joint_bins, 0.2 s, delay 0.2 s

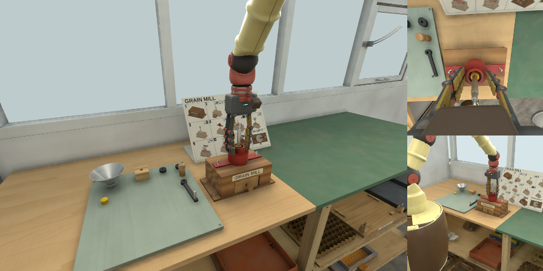R joints 31 33 22 81 0 44 -10, 586 -330 139, -1 1 -100, -35 -94 0, 56. Torso joints 342. Base. Camera 231 163 428, 68 -63 -38, -69 -73 -2

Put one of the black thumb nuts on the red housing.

128 120 125 130 128 137 128 107 128 128 128 128
